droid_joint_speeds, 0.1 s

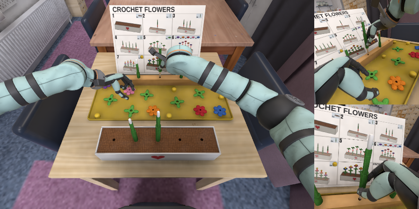R joints 78 30 -55 79 49 -77 128, 702 -16 841, 28 50 -82, 87 -49 0, 4, tips 13 27 104, 13 50 105, 5 36 59. L joints 69 63 -60 101 99 -42 47, 566 107 827, -22 -52 -82, -93 37 1, 21, tips 13 -16 104, 13 -63 105, 6 -36 62. Torso joints 153. Base. Head 0 40. Camera 207 1 1252, 58 0 -81, 0 -100 0

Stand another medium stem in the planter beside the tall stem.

[-0.18, 0.44, 0.10, 0.75, 0.29, 0.08, -0.35, 1.00, 0.000, 0.000, 0.000, 0.000, 0.000, 0.000, 0.000, 0.000, 0.000, 0.19, -0.39, -0.04, -0.78, -0.29, 0.02, 0.37, 0.73, 0.000, 0.000, 0.000, 0.000, 0.000, 0.000, 0.000, 0.000, 0.000, 0.000, 0.000, 0.000, 0.00, 0.00, 0.00]
